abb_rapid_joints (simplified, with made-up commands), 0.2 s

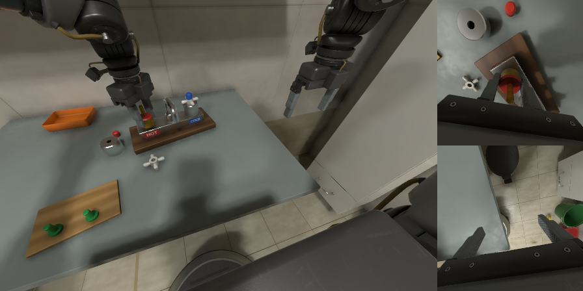R joints -14 141 31 118 -68 46 148, 399 -376 118, 0 0 -100, 0 -100 0, 110. L joints 136 -1 -132 81 -55 52 -133, 560 75 76, -1 0 -100, 84 -55 0, 41. Torso joints 465. Base. Head -18 45. Camera 127 -25 343, 67 -22 -71, -31 -95 0
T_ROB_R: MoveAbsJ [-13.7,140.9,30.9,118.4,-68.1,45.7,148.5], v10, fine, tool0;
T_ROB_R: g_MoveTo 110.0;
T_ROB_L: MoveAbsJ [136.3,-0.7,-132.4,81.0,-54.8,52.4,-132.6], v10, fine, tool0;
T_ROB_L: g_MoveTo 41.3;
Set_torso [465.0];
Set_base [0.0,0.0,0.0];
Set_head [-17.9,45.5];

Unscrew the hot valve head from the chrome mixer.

T_ROB_R: MoveAbsJ [-13.7,140.8,30.9,118.5,-68.1,45.7,148.5], v10, fine, tool0;
T_ROB_L: MoveAbsJ [135.0,0.3,-128.9,80.3,-59.7,50.5,-117.6], v80, fine, tool0;
T_ROB_L: g_MoveTo 27.7;
Set_base [0.1,0.0,0.0];
